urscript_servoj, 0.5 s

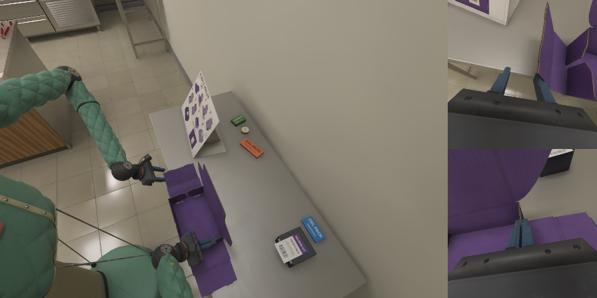R joints 60 41 -118 121 -20 -85 114, 589 -123 863, 88 1 -48, 0 -100 -1, 2. L joints 34 64 -91 133 -13 -70 95, 489 263 865, 71 1 -71, 1 -100 0, 49. Torso joints 870. Base. Camera 529 -328 1814, 25 53 -81, 91 -41 2
servoj([1.0483, 0.7141, -2.0641, 2.1170, -0.3462, -1.4757, 1.9966]) # right
rq_move(250) # right
servoj([0.5923, 1.1155, -1.5833, 2.3172, -0.2232, -1.2211, 1.6614]) # left
rq_move(141) # left
set_torso([0.870])
set_base([0.000, 0.000, 0.0000])

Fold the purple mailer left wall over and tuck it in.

servoj([1.0471, 0.7108, -2.0687, 2.1081, -0.3430, -1.4671, 1.9932]) # right
rq_move(255) # right
servoj([0.6800, 0.9793, -1.5208, 2.4005, -0.0190, -1.4279, 1.5523]) # left
rq_move(140) # left
set_torso([0.869])
set_base([0.000, 0.000, 0.0002])
